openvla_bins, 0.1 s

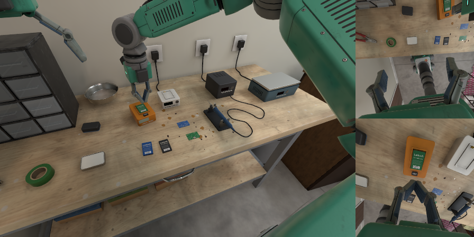R -123 -68 555, 0 74 67, 87 -32 36, 0. L -244 -92 281, 0 75 67, 88 -32 36, 116. Camera 435, 0 -74 -67

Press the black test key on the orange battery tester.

128 136 134 128 127 127 0 128 128 128 128 128 128 255
